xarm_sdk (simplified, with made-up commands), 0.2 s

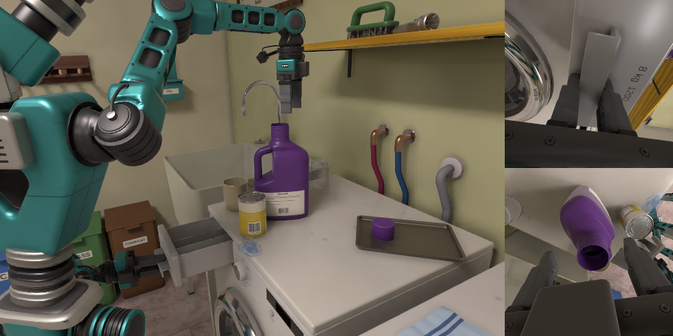R 435 -483 1185, 1 0 -100, -97 22 -1, 80. L 286 -109 755, 40 -92 0, 0 0 100, 24. Camera -455 -547 1311, 93 19 -32, 18 -98 -5
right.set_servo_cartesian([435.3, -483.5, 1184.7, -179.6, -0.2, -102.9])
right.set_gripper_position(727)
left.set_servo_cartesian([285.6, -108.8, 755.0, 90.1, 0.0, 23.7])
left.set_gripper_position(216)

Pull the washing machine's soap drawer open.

right.set_servo_cartesian([443.3, -456.6, 1188.7, -179.6, -0.2, -97.9])
left.set_servo_cartesian([277.0, -96.5, 756.0, 90.0, -0.1, 23.6])
left.set_gripper_position(1)
